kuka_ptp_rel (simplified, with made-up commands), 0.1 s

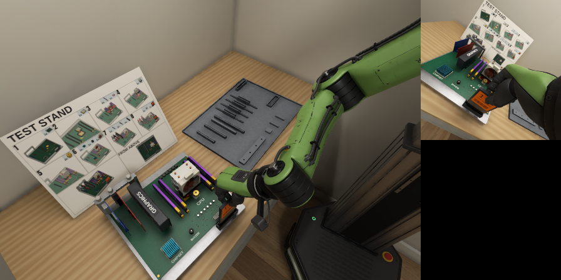R joints 0 38 92 -96 97, 385 -500 149, 1 -2 -100, -14 -99 2, 2, tips 15 38 125, 23 56 126, 5 54 125, -10 43 56. Torso joints 904. Base. Camera 637 -396 730, -53 -33 -78, -53 85 0

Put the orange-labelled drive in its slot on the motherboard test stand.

PTP_REL {A1 0.05, A2 0.07, A3 0.10, A4 -0.15, A5 -0.04}
GRIP(0.0)
SET_torso({t1 -2.5})
